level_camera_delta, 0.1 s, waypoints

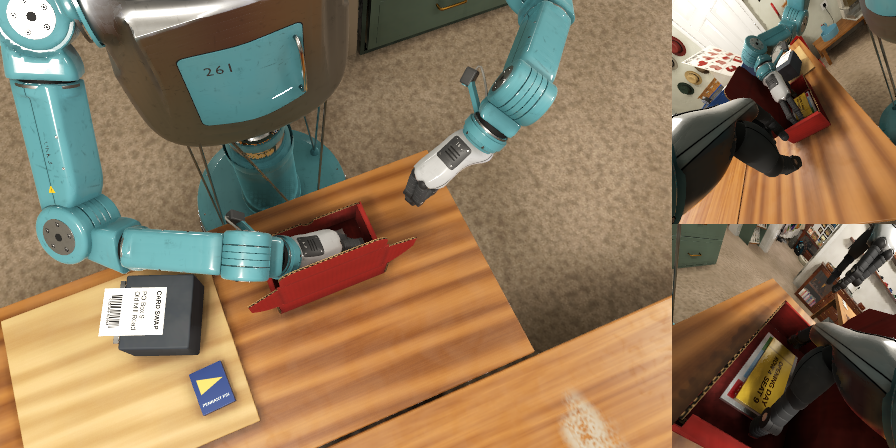R -33 906 285, 2 100 0, 93 -2 37, 96, tips 16 -22 117, 21 115 120, 5 117 119. L 140 799 369, -7 100 -5, 80 9 59, 18, tips 15 -24 124, 15 -70 125, 6 -44 74. Base. Camera 930, -1 93 37, 100 1 0

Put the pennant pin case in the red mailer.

R500498500t499499499i500504497m500500500 L500500500500501499499t500500500i500500500m500500500 B499501500
